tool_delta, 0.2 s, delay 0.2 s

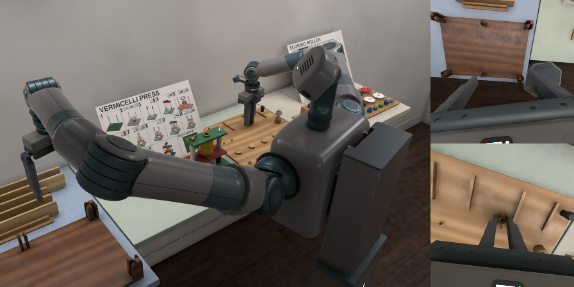R 185 1053 1761, 0 100 0, 69 0 72, 24. L -382 739 906, 0 100 0, 64 0 77, 128. Base. Camera 1080, 1 56 83, 100 -3 0

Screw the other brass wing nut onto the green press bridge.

R500500500500500500484 L500500500 B500500500
